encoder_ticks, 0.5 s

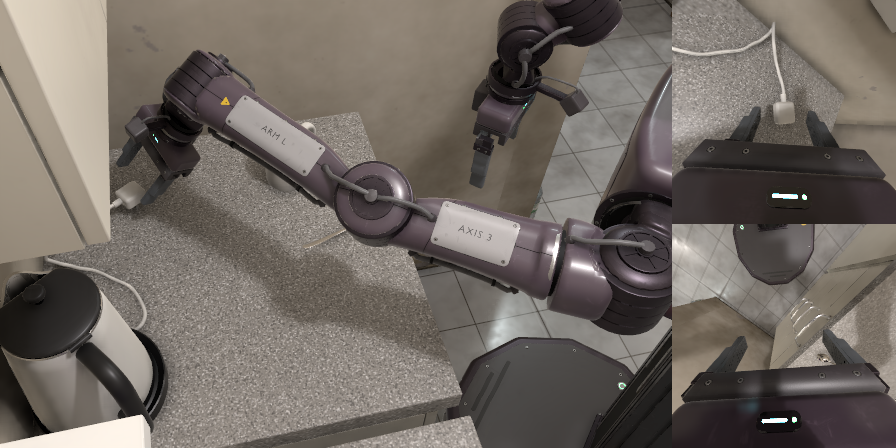R joints 146 11 -100 116 -63 49 -158, 305 37 157, 0 0 -100, 0 100 0, 110. L joints 90 15 -60 25 -65 -53 -27, 788 315 80, 47 40 -79, 87 -33 36, 66. Torso joints 612. Camera 129 758 865, 34 -53 -78, -85 -53 0
3709,2172,911,3365,1337,2608,255,110,3067,2219,1367,2336,1306,1443,1744,66,612

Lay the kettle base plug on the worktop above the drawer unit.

3710,2171,910,3364,1336,2609,253,110,3037,2275,1501,2510,1090,1320,1904,77,611
